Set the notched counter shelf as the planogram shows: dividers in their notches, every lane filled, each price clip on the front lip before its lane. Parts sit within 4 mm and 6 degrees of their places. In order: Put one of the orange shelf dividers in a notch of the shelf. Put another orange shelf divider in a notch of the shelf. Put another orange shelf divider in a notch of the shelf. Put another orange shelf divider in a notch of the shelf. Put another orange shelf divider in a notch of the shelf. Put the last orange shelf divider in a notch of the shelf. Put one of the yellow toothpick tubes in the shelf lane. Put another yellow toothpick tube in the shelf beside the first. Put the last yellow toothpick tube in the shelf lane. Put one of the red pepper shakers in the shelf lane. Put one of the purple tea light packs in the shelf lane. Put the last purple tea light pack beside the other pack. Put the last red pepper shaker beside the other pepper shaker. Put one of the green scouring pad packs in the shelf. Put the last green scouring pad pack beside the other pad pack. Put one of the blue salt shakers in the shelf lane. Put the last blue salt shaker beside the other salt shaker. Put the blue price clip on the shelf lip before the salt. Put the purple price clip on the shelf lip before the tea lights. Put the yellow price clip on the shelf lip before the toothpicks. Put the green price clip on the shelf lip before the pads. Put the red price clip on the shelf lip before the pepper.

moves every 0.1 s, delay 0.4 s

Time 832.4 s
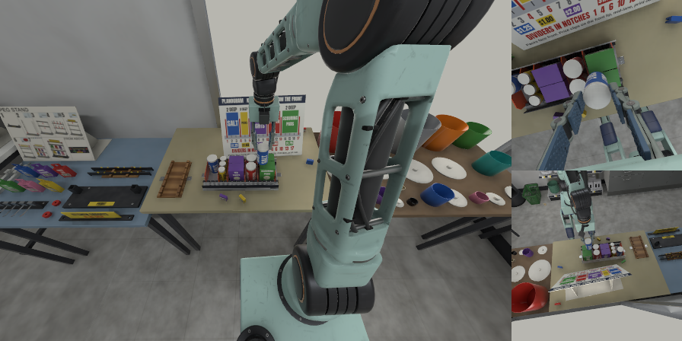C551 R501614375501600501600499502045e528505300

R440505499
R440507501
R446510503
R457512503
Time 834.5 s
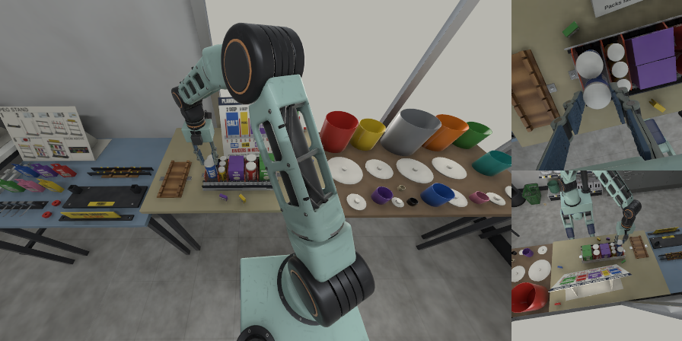C551 R446636372500600499600500502045e501524318

hold
hold
hold
hold
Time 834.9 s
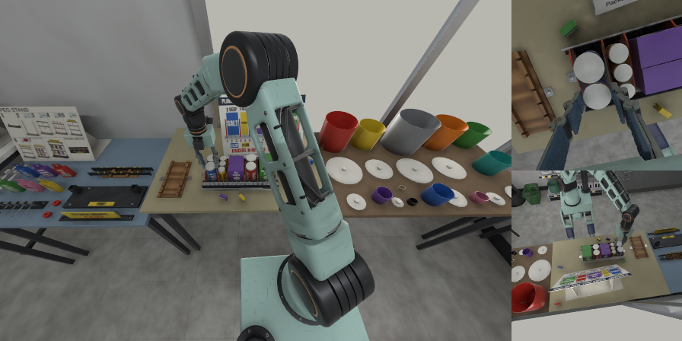C551 R446640372500600499600500502047e500525319

hold
R500489500
R501479500500501500483
R508474501500504500500
R519475504500508500500
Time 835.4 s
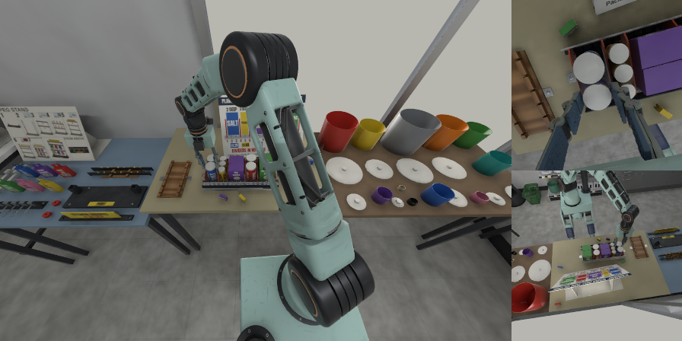C551 R446641372500600499600500502048e500525319

R536481508499515500500
R550488510499522500500
R557495512500526500500
R558499512500526500500
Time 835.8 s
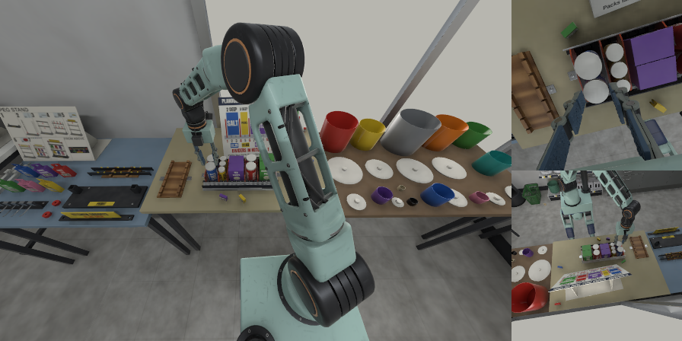C551 R448634372500600499600500499039e502522317

R559503512500526500500
R560505513500526499500e521496500
R560506513500526499500
R559507513500526499500
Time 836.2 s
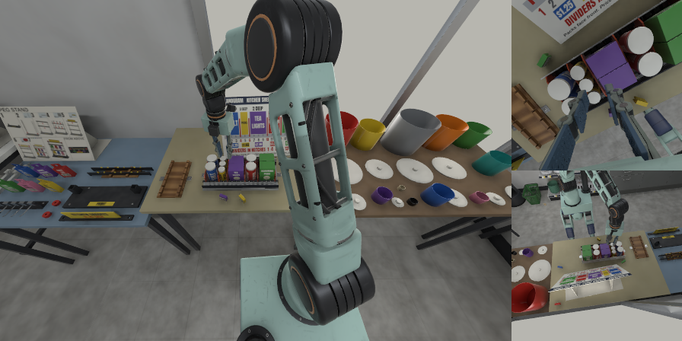C551 R467628377499600499595500470031e511516313

R558508512500526499500
R559510512500526499500
R557511512501526500500
R558512513501526499500
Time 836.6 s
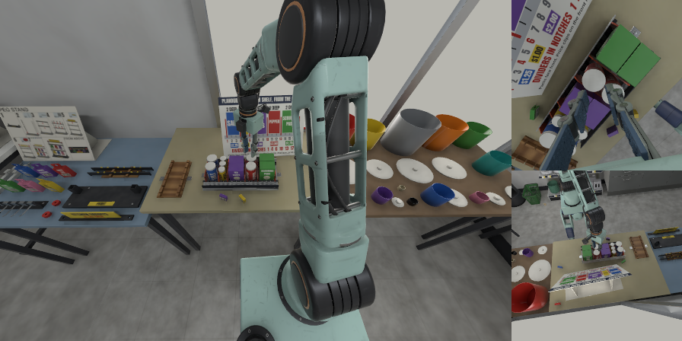C551 R493630383499600499576500435031e520514313

R558513512500526499500
R557514512500525500517
R558516512500525499500
R556518512501525499500
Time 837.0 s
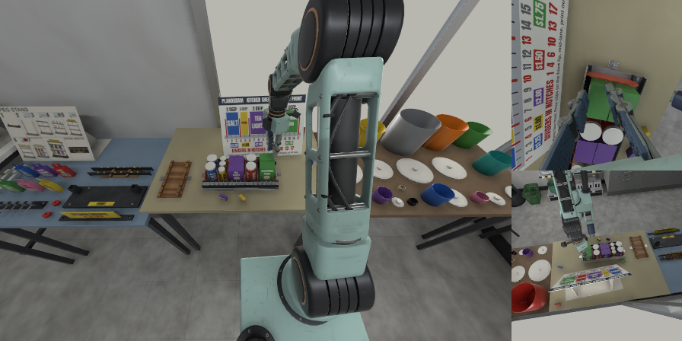C551 R519634389499600500544500410031e526515316

R553521512501524499500
R549522510501521499483
R535521508500515499500
R520518505501509499500
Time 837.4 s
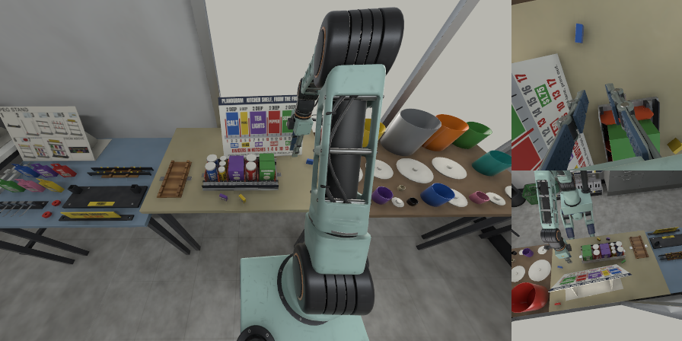C551 R544640395499600499507499400038e533521323

R508511502501504499500
hold
hold
hold
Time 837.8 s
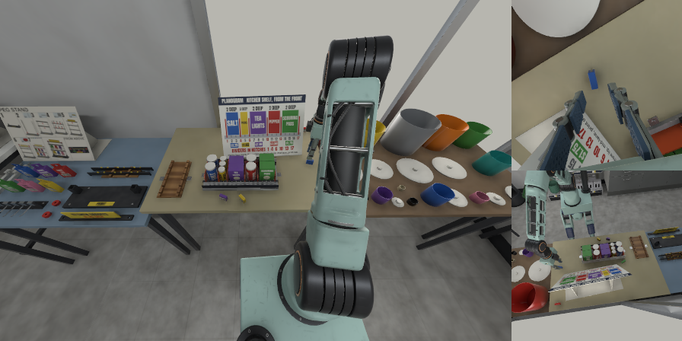C551 R565649400500600499476499403036e541530331

R500508498
R501515496
R501517497
R500514499500500500479
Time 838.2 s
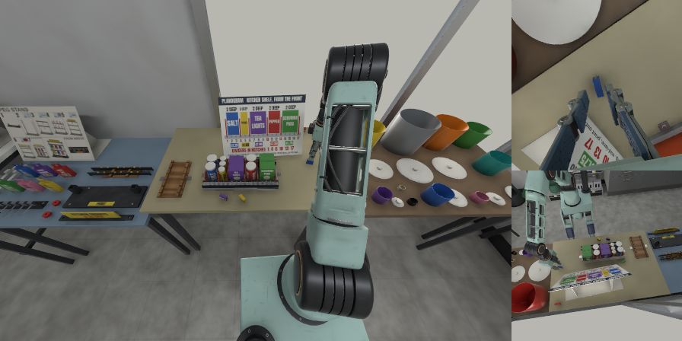C551 R567652400500600500472500404031e541532332

R500508500
hold
hold
R500500500
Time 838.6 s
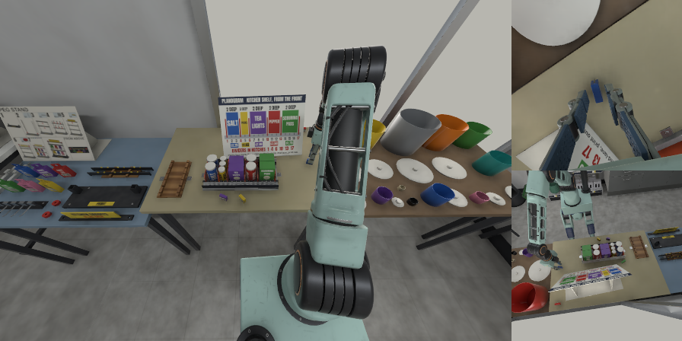C551 R567657399500600500472500404031e542534334

hold
hold
hold
R500500500500500500496
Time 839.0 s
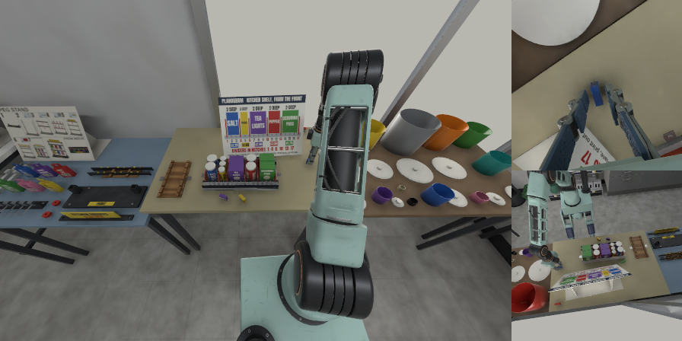C551 R567659399500600500472500404030e542535334

R500500500500500500496
R500498500500500500504
R500490500
R500482500
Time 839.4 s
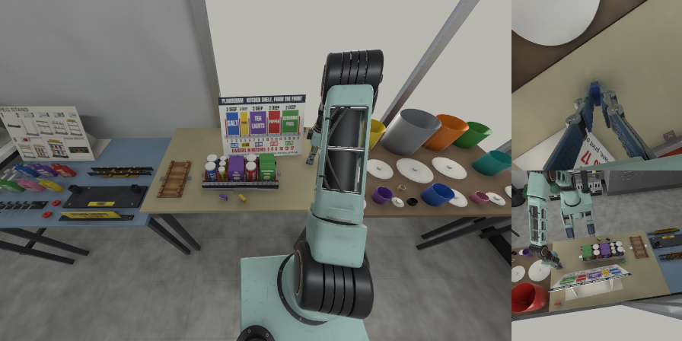C551 R567659399500600500472500404013e542535334

R500479500
R497481496500498501500
R485484475500483501500e499474477
R471487452499467500500e497462464
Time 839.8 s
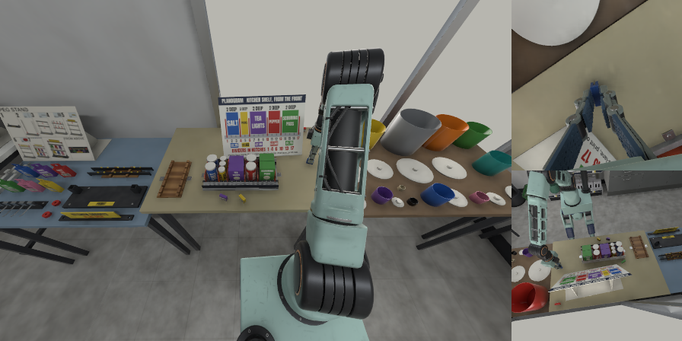C551 R567658399500600500472500404012e542534334

R466489446500462500500
R466494453499464500500
R466497458498464500500
R464498462498464500500
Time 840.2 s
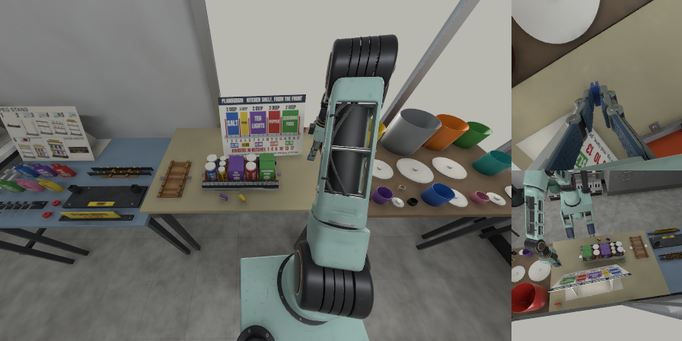C551 R564650394499600500482500402012e541527327

R463498464498464501500
R461499466499463501500
R460499471499463500500
R458500474499463500500
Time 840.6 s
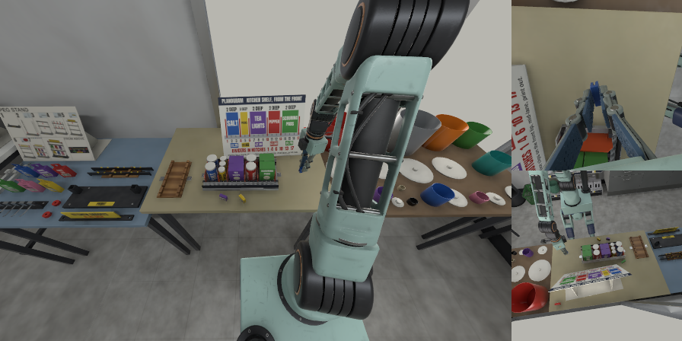C551 R550646373501600501538501407012e539513312

R457500477499463501500
R455501480499462501500
R453501484499462500500
R453501488499462500500
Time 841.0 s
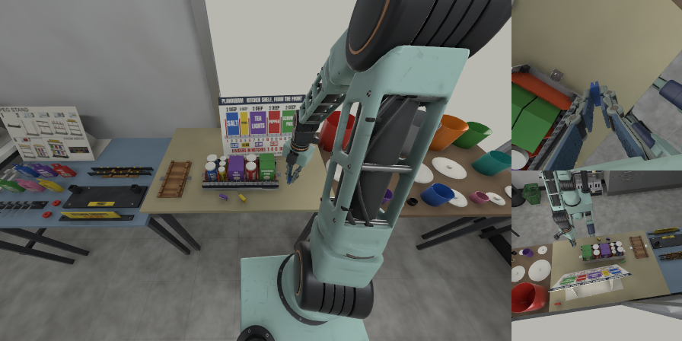C551 R533645358501600501582500442012e535507302

R453501492499463501500
R451501496500463501500
R450501500500463501500
R449501502500463501500
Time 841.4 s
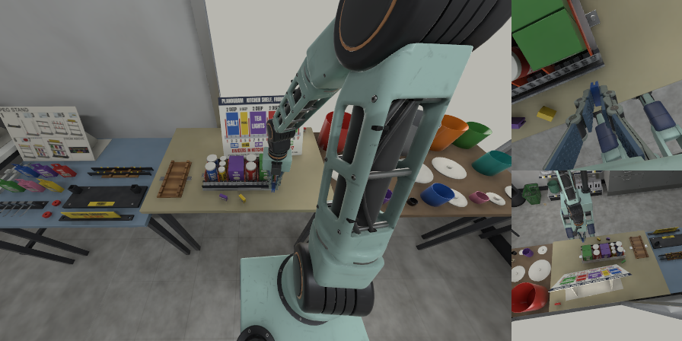C551 R513646349501600500600499496012e530505299

R449502506499464500500
R449502509500464500500
R449502512500465501500e488518526
R448501515500466501500
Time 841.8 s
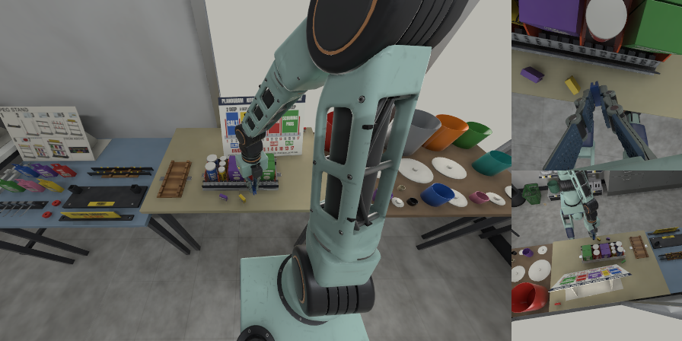C551 R492646346501600500586499551012e525507302

R450502518500468501500
R454502518500471501500
R464501514500477501500
R476501510501485500500
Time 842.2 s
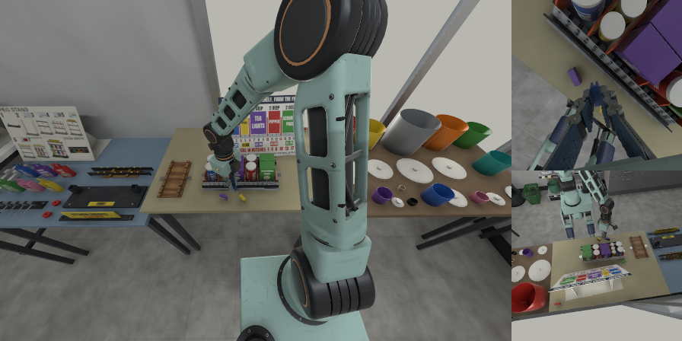C551 R470647349501600500546500589012e518514312

R489501505501493501500
R497500502
hold
hold
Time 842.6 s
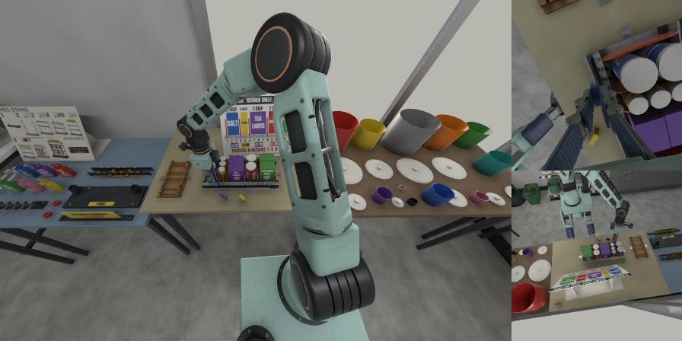C551 R450647356501600499505501600012e511524322

R500506498
R501512497
R501517498
R500517499
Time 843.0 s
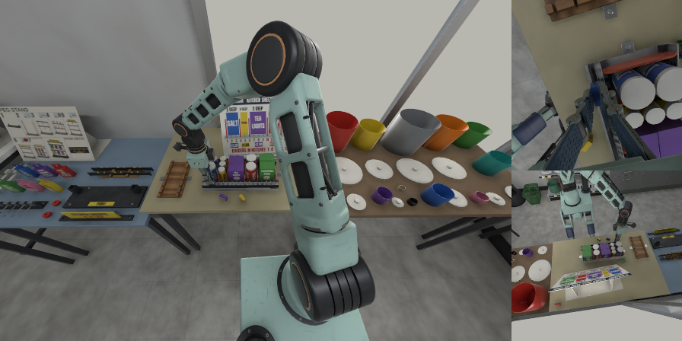C551 R447647357500600500498500600012e510525324

R499514500
R500510500
R501505501
hold
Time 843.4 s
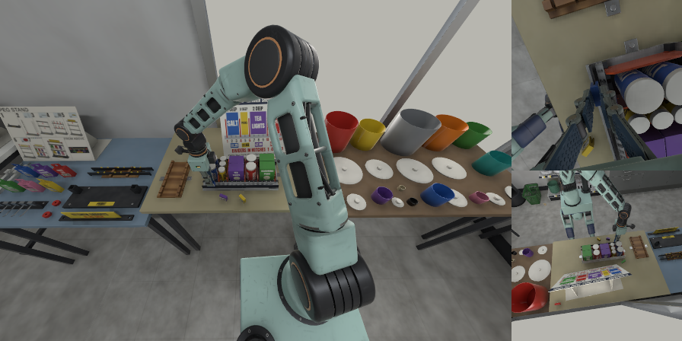C551 R447652356500600500499500600012e509527325

hold
R501505500500500499510
R500505500500500499504
hold
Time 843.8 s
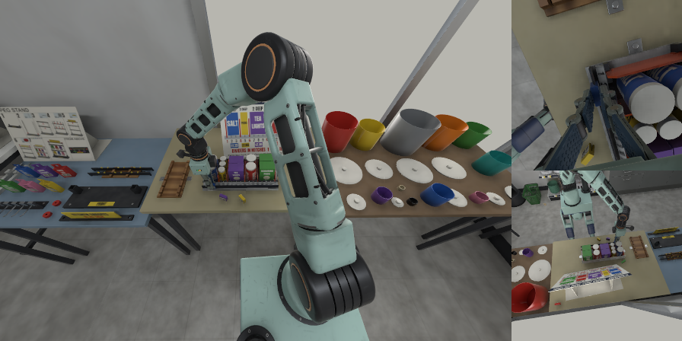C551 R447656356499600500498500600012e507529326

R501504500
hold
hold
hold
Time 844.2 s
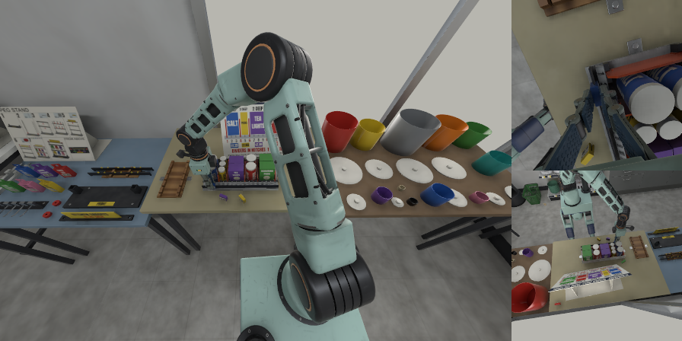C551 R447656356500600500498500600016e507529326

hold
R500491500
R500480500500500500515
R500466500
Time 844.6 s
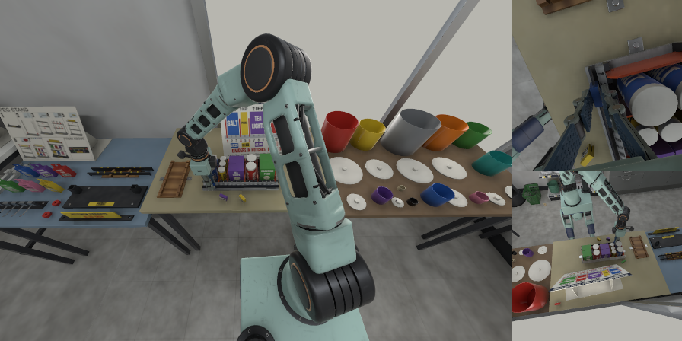C551 R447657356500600500498500600016e507529326

R500457500500501500500
R502460498500502500500
R506472494500505500500
R514494488499511500500
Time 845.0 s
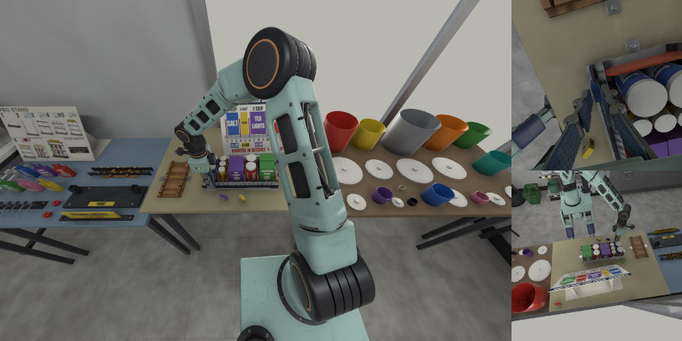C551 R447651356500600500498500600022e508527325

R521515482499517500500
R524530479500520500500
R523534478500519500500
R518528483500515500500
